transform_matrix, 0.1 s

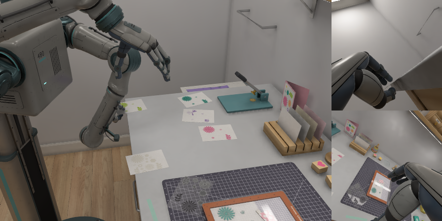R 493 -180 1192, 0 0 -100, 98 22 0, 93, tips 15 -10 122, 21 103 119, 4 105 123, -13 105 119, -28 101 98. L 243 272 784, 12 85 -52, -9 -51 -85, 13, tips 16 -31 121, 21 -59 122, 4 -60 122, -13 -62 119, -28 -64 108. Camera 700 -842 1508, -19 83 -52, 98 21 -2
right matrix: -0.221 0.975 -0.003 0.493 0.975 0.221 0.000 -0.180 0.001 -0.003 -1.000 1.192; gripper: 0.093; thumb: 0.015 -0.010 0.122; index: 0.021 0.103 0.119; middle: 0.004 0.105 0.123; ring: -0.013 0.105 0.119; little: -0.028 0.101 0.098
left matrix: 0.989 -0.086 0.119 0.243 -0.146 -0.513 0.846 0.272 -0.012 -0.854 -0.520 0.784; gripper: 0.013; thumb: 0.016 -0.031 0.121; index: 0.021 -0.059 0.122; middle: 0.004 -0.060 0.122; ring: -0.013 -0.062 0.119; little: -0.028 -0.064 0.108

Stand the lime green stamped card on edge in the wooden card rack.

left matrix: 0.989 -0.087 0.120 0.243 -0.148 -0.513 0.846 0.272 -0.012 -0.854 -0.520 0.784; gripper: 0.001; thumb: 0.017 -0.045 0.116; index: 0.021 -0.053 0.120; middle: 0.004 -0.057 0.121
